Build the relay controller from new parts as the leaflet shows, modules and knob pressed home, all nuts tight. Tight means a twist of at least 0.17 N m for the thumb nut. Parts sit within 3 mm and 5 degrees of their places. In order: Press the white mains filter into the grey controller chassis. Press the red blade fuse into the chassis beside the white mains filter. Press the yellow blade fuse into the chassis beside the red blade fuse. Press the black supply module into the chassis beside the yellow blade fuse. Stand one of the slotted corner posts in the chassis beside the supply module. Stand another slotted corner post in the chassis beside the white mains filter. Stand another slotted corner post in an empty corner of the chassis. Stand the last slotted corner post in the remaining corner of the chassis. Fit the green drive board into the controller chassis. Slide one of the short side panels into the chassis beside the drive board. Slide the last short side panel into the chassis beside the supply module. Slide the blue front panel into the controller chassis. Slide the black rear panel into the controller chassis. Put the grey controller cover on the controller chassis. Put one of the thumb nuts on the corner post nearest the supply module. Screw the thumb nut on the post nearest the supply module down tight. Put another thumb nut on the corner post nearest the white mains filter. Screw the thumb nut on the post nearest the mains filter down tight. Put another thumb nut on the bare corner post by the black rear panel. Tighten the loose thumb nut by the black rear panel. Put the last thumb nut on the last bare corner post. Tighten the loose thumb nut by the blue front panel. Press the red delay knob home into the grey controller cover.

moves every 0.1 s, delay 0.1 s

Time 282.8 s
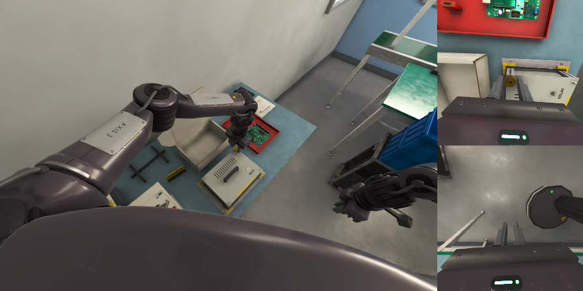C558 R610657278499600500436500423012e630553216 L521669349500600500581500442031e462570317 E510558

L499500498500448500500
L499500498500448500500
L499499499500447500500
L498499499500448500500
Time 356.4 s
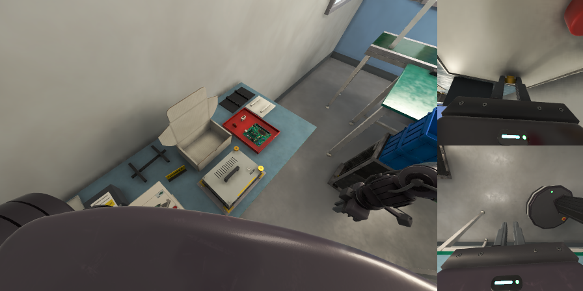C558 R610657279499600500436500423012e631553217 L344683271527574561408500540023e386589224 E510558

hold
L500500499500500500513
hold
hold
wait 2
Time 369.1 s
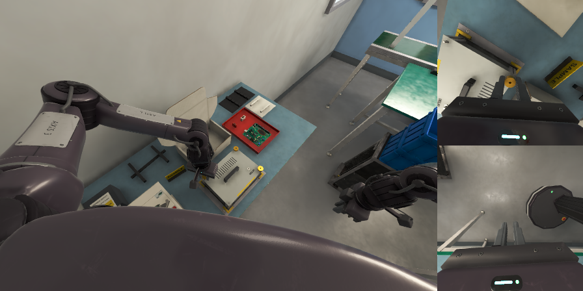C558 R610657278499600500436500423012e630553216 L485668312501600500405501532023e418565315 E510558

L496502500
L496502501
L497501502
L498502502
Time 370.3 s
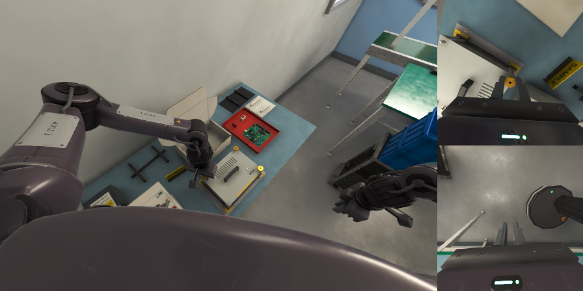C558 R610657278499600500436500423012e630553216 L484669313501600500405501532023e418566315 E510558

L499501499500501499500
L500501499499500498500
L500502499500500498500
L500503499
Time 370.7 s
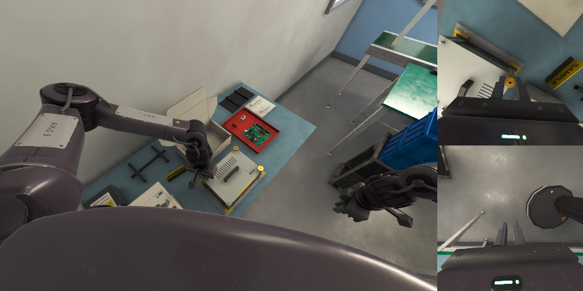C558 R610657278499600500436500423012e630553216 L484669313502600500405501532023e417566315 E510558

hold
L499502499500500499500
hold
L499502499500500500500
hold
L499500499
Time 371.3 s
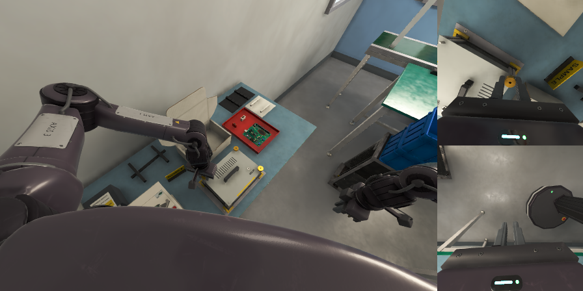C558 R610657278499600500436500423012e630553216 L484669313501600500406501533023e418566315 E510558

hold
hold
hold
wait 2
L499501499500501500506
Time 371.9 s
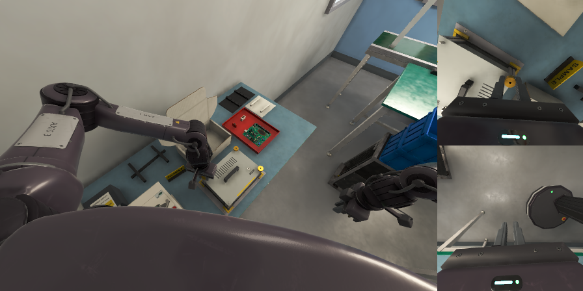C558 R610657278499600500436500423012e630553216 L484669313501600500406501533023e417566315 E510558

L499501499500504500500
L499501499500510500500
L499501499500528500500
L499501499500546500500e506489505
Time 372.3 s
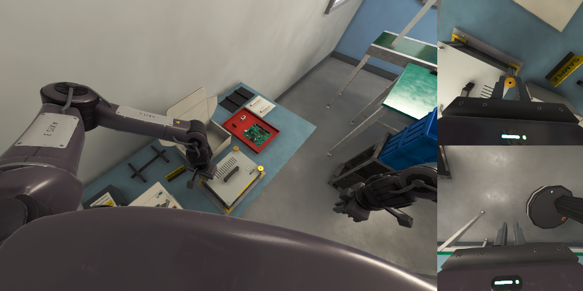C558 R610657278499600500436500423012e630553216 L484669313501600500415501552024e418565315 E510558

L499501499500554500500
L499501499500555500500
L499501499500554500500e510488505
L499501499500555500500
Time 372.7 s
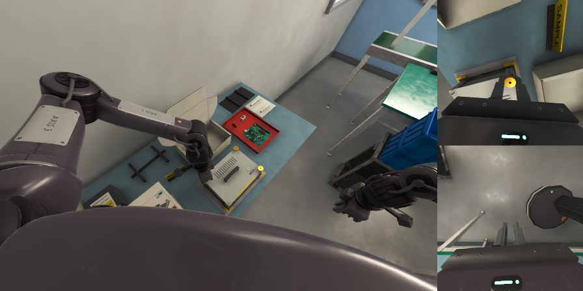C558 R610657278499600500436500423012e630553216 L484669313501600499480501598024e421560317 E510558

L499500499500555500500e512487505
L499500499500555500500
L499500499500555500500e507496502
L499500499500554500500e501503500
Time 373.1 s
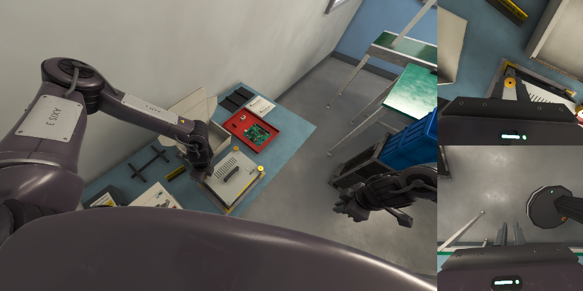C558 R610657278499600500436500423012e630553216 L484669313500600499560501580024e425555319 E510558

L498500499500554500500
L498500499500554500500e505498501
L498500499500554500500e503501500
L498500499500555500500e503501500
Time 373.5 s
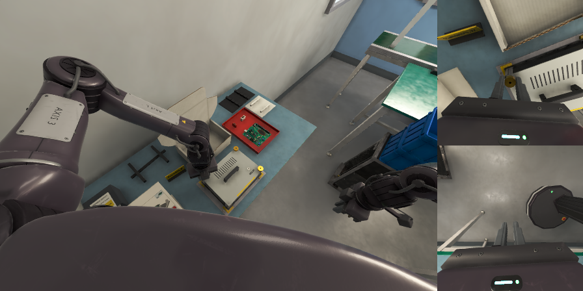C558 R610657278499600500436500423012e630553216 L484669313499600500599501511024e426555319 E510558

L498500499500555500500e504501500
L498500499500554500500e502501500
L498500499500554501500e502500501
L498500499500554501500e500503500
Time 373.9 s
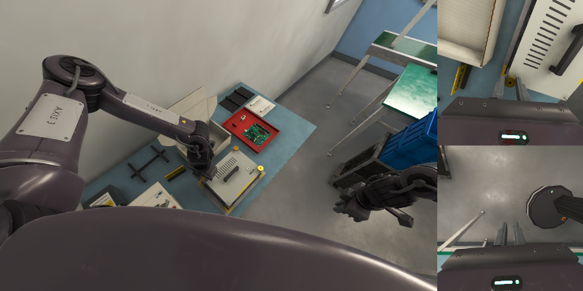C558 R610656278499600500436500423012e630553215 L484669313499600500575501434024e426554319 E510558

L498500499500554500500
L498500499500555500500e501500500
L498500499500555500500e500500500
L498500499500554500500e499500500
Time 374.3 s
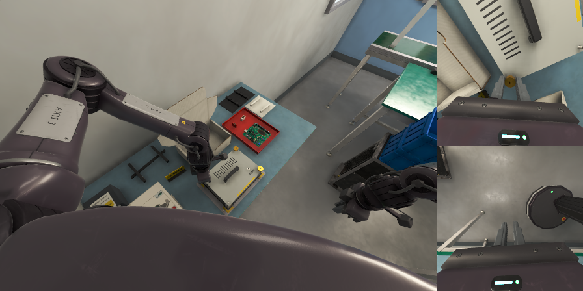C558 R610656278499600500436500423012e630553216 L484669313500600501501501400024e425554319 E510558

L498500499501554500500e499502499
L498500499500555500510e500502499
L499500499500555501507
L499500499501550500500
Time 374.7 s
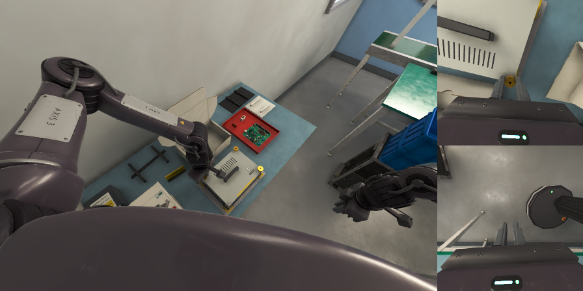C558 R610657278499600500436500423012e630553216 L484670313500600501427501432024e426554319 E510558

L499500499500531500500
L499500500500511500500
hold
L499499500
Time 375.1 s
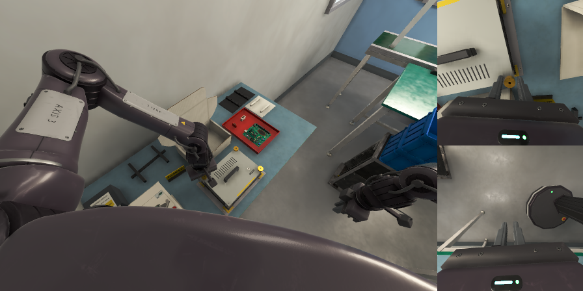C558 R610657278499600500436499423012e630553216 L484670313501600501411501455031e427552319 E510558

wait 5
L499500498
hold
hold
hold
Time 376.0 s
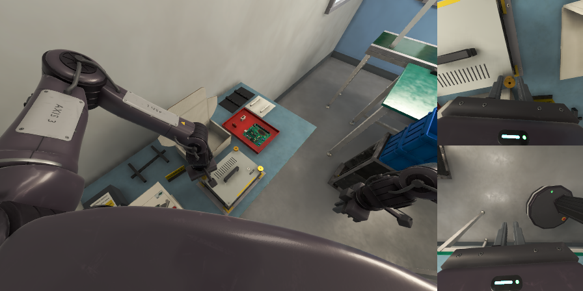C558 R610657278499600500436500423012e630553216 L484670312501600501411501455031e427552319 E510558

L499499501500492500500
L499499502499482500500
L499500501499468500500
L499500499499456500500
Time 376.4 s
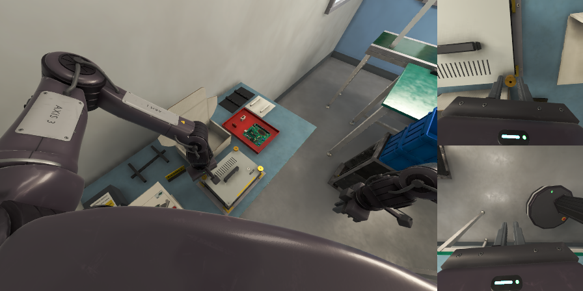C558 R610657278499600500436500423012e630553216 L484670313500600500427500432031e426554319 E510558

L498499499500451500500
L498500499500450500500
L499500499500449500500
L499500500500449500500
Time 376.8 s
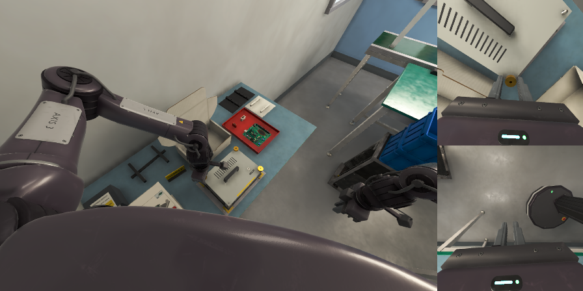C558 R610657278499600500436500423012e630553216 L484670313500600500494500400031e422560317 E510558

L499499500500449500500e496510497
L499499499500449500500
L500500499500450500500
L499500499500450500500
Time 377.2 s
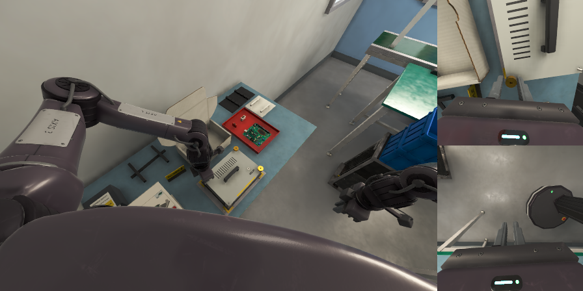C558 R610656278499600500436500423012e630553216 L484669313500600500566500425031e419565315 E510558

L498500499500449500500
L499500499500449500500e498508497
L499499499500449500500
L499499499500450500500
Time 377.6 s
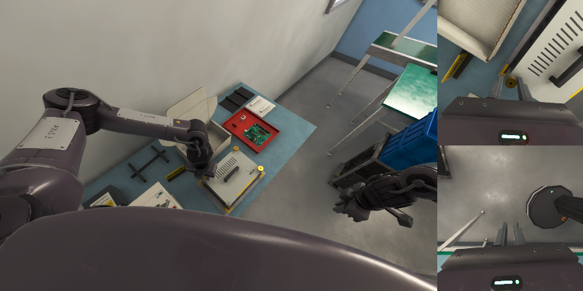C558 R610657278499600500436500423012e630553216 L484669313500600500600500493031e417569313 E510558

L499500499500450501500
L499500499500449501500
L499500499500449500500
L499500500501449500500
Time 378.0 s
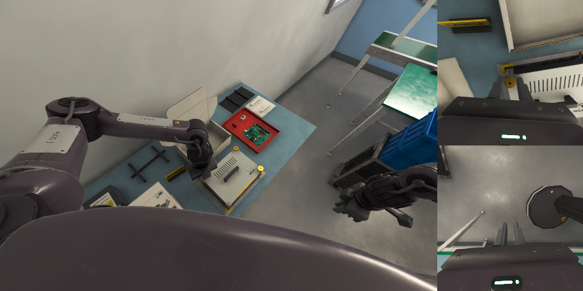C558 R610657278499600500436499423012e630553216 L484670313500600499576501565031e415574311 E510558

L499499499501449500500e499506497
L499499499500449500500
L499500499500450500500e501500501
L499500500500450500500
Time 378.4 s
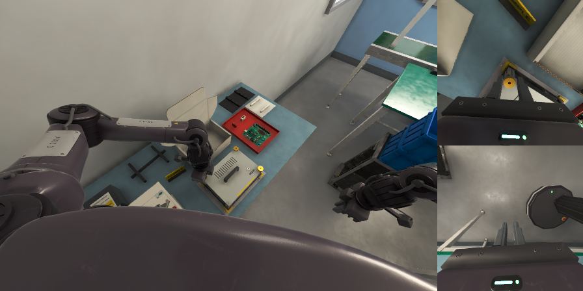C558 R610657278499600500436499423012e630553216 L484670313500600500508500600031e415576310 E510558

L500499500500449500500e500501500
L499500499500449500500e501496502
L499499499500449500500
L499499499500449500490
